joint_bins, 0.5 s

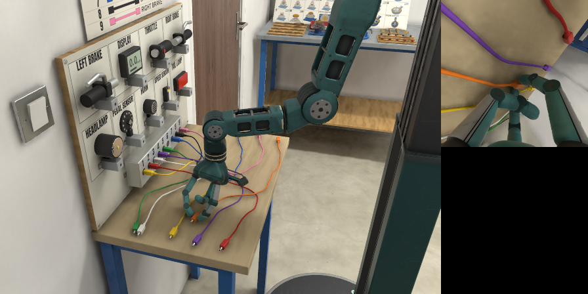R joints -18 6 78 0 -84 -59, 413 190 830, 15 63 -77, 17 75 64, 29, tips 0 30 106, 17 10 153, -17 10 153. Torso joints 816. Base. Camera 116 970 1511, 25 -83 -50, -96 -29 0

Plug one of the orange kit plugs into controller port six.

128 128 128 128 128 128 12 128 128 128 114 120 121 142 119 121 128 128 128 128
